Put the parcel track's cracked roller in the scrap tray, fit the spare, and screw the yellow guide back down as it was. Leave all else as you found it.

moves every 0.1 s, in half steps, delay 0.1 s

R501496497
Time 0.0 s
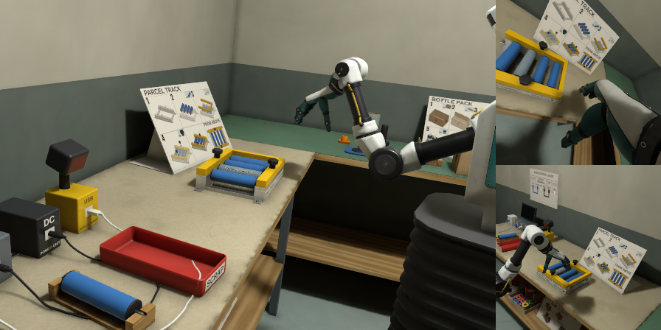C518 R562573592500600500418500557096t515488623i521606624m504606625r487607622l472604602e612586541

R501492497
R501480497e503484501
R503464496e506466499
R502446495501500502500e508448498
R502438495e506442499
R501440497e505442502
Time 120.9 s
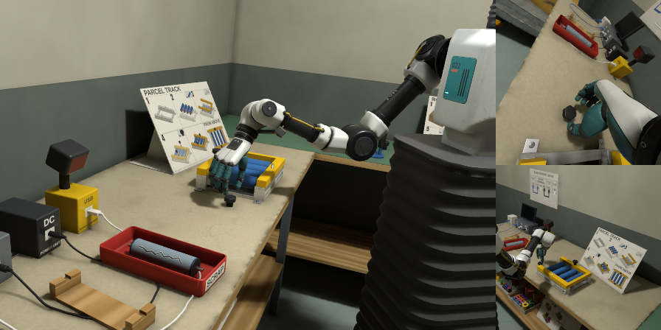C518 R499610524500600499441499419048t515515624i521579625m504578625r488579622l473581609e589574548

hold
hold
R503510496t501502500r500499500
R503524496500498500500t500501500i500499500m500499500
R503534496
R504528498
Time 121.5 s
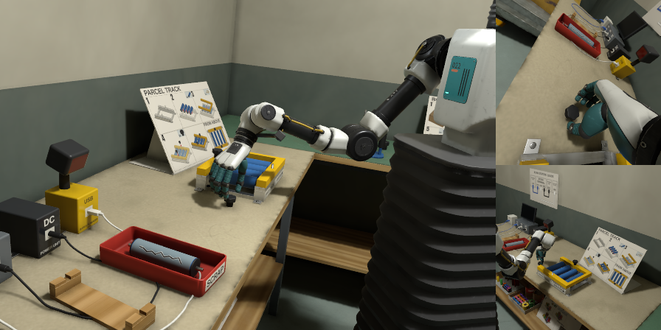C518 R499613523500600500442500419047t515516624i521578625m504578625r488578622l473581609e589574548

R502516499
R504506498
R502498499501500502500
Rt500506500i500495500m500495500r500494500l499495500
Rt500503500i500499500m501500500l499494500
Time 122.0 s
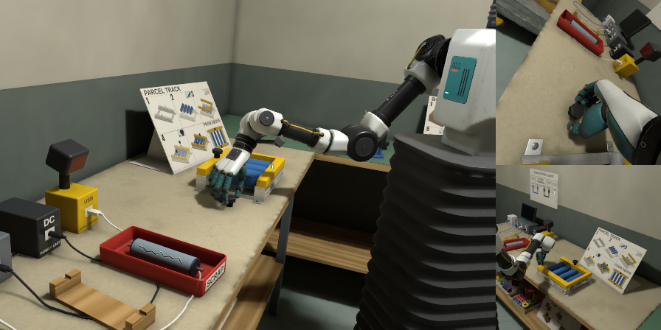C518 R499617523500600500442500419046t515516624i521578625m504577625r488578622l473581609e590574548

Rt501515498i499493500m500497500l500494500
Rt500504500i500496500m500496500r500495500l500495500
Rt500503500m500491500r500495500l500495500
Rt500496501i500501500m500496500r500495500l500495500
Ri500501500m500495500
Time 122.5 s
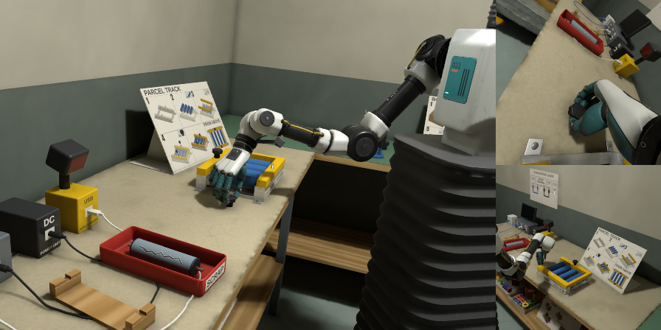C518 R499617523500600500442500419032t515524624i521572625m504570625r488569622l472571609e590574548

Rt501510498i500495499m500499499r500498500l500497500
Rt501519495i500489498m500496499l500499500
Rt501517496i500491498r500499500l500499500
R502492499t501515496i499491498m500494498
R501474497t501517495i499489497m501493497
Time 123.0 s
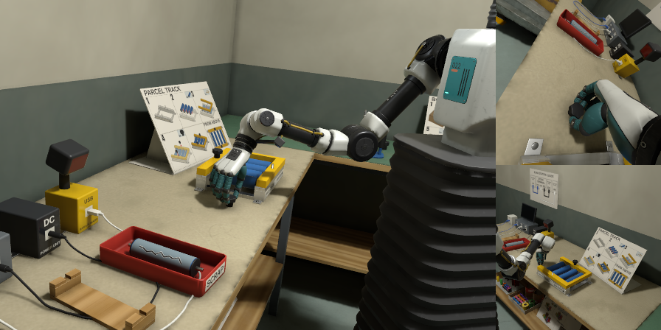C518 R499617523500600500442500419028t515527624i522571625m504570625r488566622l472568609e590574548

R501454497t502520494i499487497m501492497
R501444497
R504450498t502521494i499487497r500499500l500499500
R504468498
R504484498t502520494
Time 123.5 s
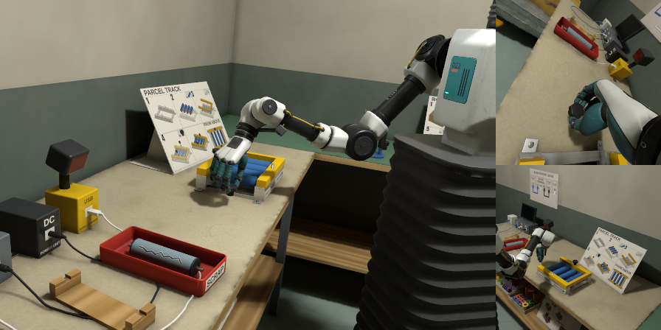C518 R499607523499600500442500419028t515527624i521570625m504569625r488566622l473568609e589574548

Rt502519494i500488497
R502496499t501518495m500493498
Rt501517495
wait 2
Rt501516495i499489497
R503498501
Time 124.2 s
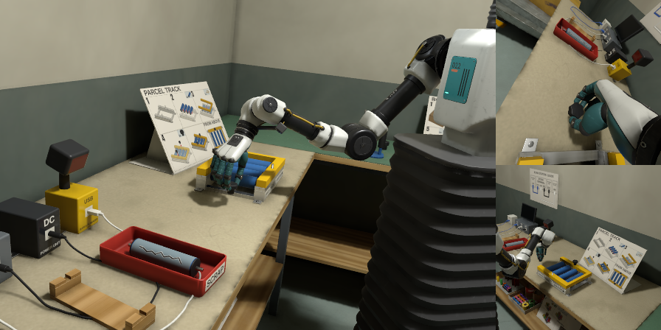C518 R499607523500600500442500419028t515527624i522570625m504569625r488565622l473567609e588573548

hold
hold
hold
R504476498500496500500
R504452498500492500500
R504426503500488500500
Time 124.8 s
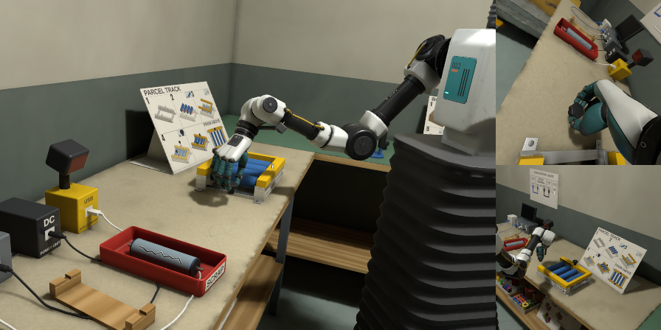C518 R499606524500600500442500418028t515526624i521570625m504569625r488565622l473567609e588573548

R510418511500486500500
R526428532500484500500t502519495i499488498
R542448555500484500500t501518495i499489497
R558474576502484499500t502520494i499487497m501493498
R564488586500484500500t502522493i499486496m501492497
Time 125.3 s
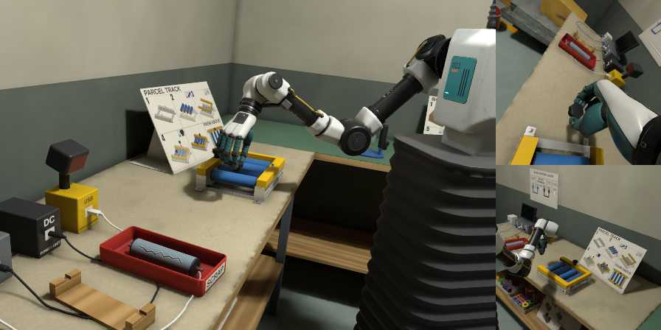C518 R503591529499600500452500412028t515527624i521570625m504569625r488565622l473567609e586572554

R568496591499482498500t502524492i499485496
R568498591499482498500
R568498591501482497500
R568498591499484498500
R566498587499484498500
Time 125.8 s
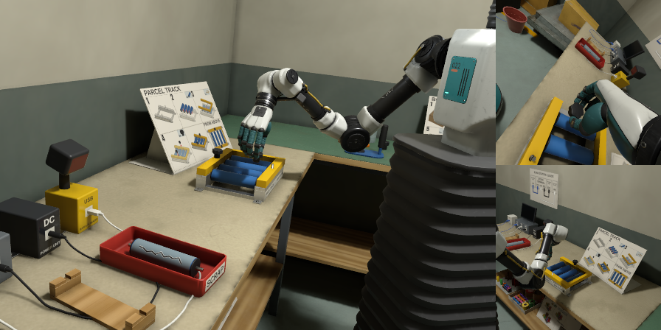C518 R518590550499600500465500406027t515527624i521570625m504569625r488565622l473567609e595574582

R560498579499486498500t502522493i500486496
R548498561500488500500
R534498543500492500500
R520498521t501514497i499490498m500494499
Rt501513497i499491498
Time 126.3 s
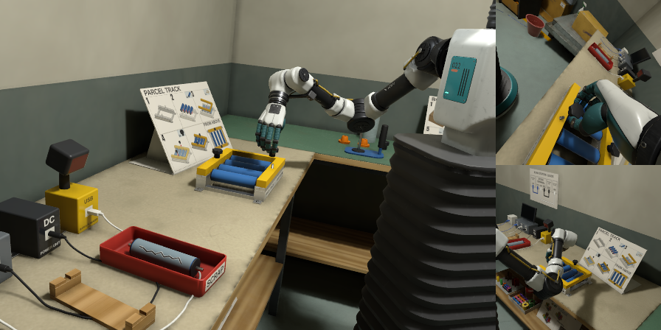C518 R530590568499600500475500403027t515527624i522570625m504569625r488565622l473567609e608562612

hold
Rm501495498
hold
Rt501513497i499492498
hold
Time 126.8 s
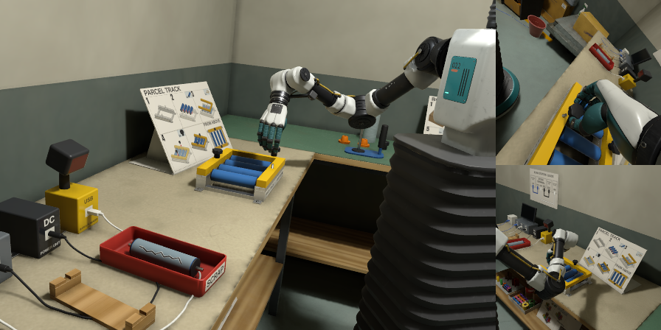C518 R531590569499600500475500403028t515526624i521570625m504569625r488565622l473567609e608561612

R500508500500494500500
R500520500500488500500t501514496i500491498
R502528499500482500500
R501526497500482500500
R501520497502484499500t501515496
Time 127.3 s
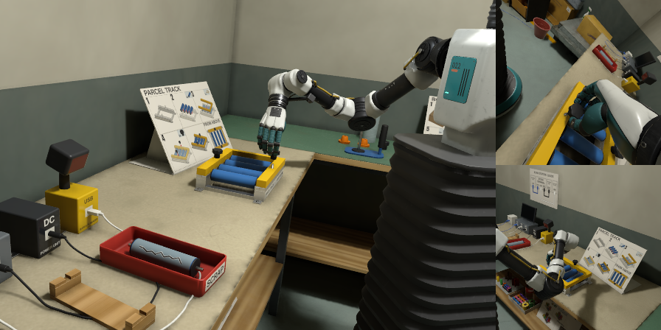C518 R531594569500600500483500401028t515526624i521570625m504569625r488565622l473567609e607564609

R501514497502488499500
R501510497500490500500t501516496i499490498
R502510499500492500500
R502510499500490500500
R502510499500492500500
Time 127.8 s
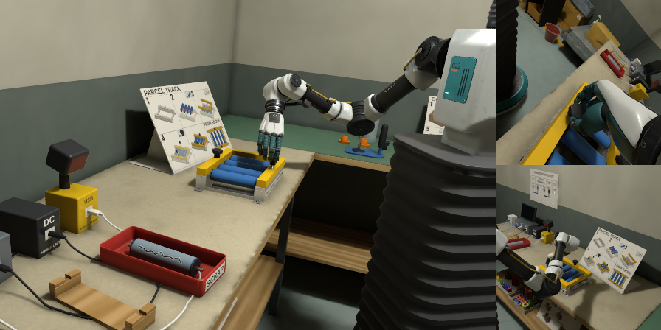C518 R531597569500600500492500400028t515526624i521570625m504569625r488565622l473567609e606566606

R501504497500494500500
R502500499500504500500t501514496m500494498
R502500499502542499500t501517495i499489497
R504500498502582499500m500494498
R504500498503608501500t502519495i499488497m500493498
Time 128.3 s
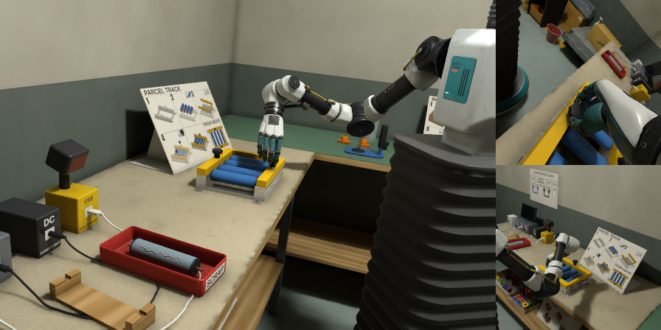C518 R531599569500600500488500401028t515526624i521570625m504569625r488565622l473567609e607566606

R504500498501612502500t502522493i499486496
R502500499501612502500t503523493m500492498
R501500497501612502500t503522493
R501500497500600500500
R501498497500566500500
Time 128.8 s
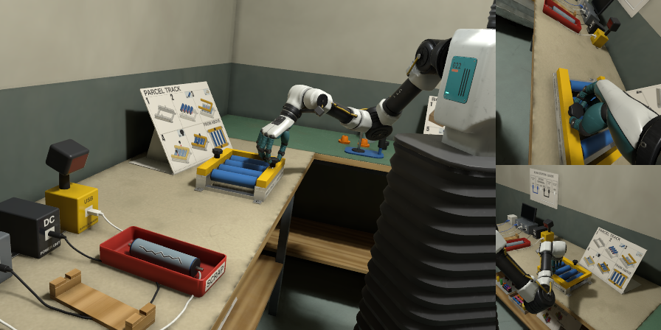C518 R531599569500600500416500446027t515527624i521570625m503569625r488565622l473567609e623572607

Rt502521494
hold
Rt501515496i500489497m501494498
Rt501512497i500491498m501495498
Rt500505499i500496499m500498499
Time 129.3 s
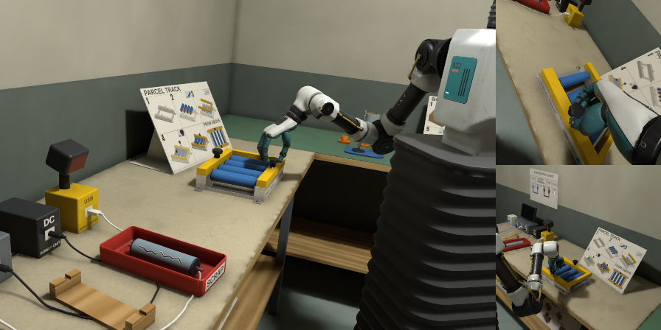C518 R531599569500600500404500472028t515526624i521570625m503569625r488565622l473567609e625579598

Rt499500500i499500500m499500500
Rt500498500i499502500m499502500r500503500l500503500
Rt500496500i499504500m500504500r500505500l500505500
Rt500491500i500508500m501508500r500511500l500512500
Ri500508500m501506500r500510500
Rt500495500i500503500
Ri500499500
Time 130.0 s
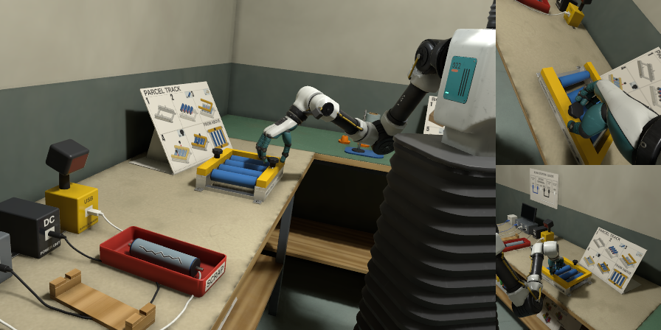C518 R531599569500600500404500472045t515517624i521579625m504577625r488576622l473579609e626579597

R517496468i500497500
R542496430500498500500
R548498445500496500500
R536498504
R503498566r500496500
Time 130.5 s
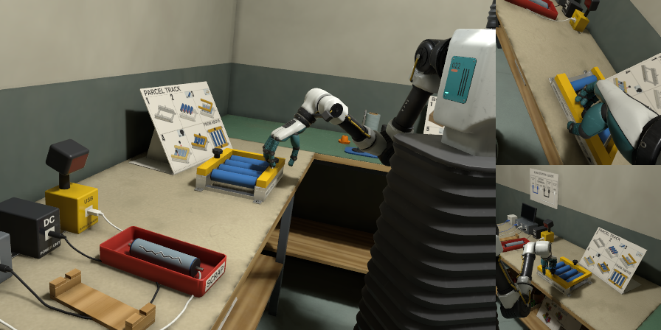C518 R537599561500600500404500471045t515517624i521577625m504577625r487583622l473580609e629585585

R476500592500498500500r499491499
R463502563502500499500
R469502501502500499500m499488499r500493499
R476500438i499491500m500496500r500499500
R513494409502498499500i499494500m500499500r500501500
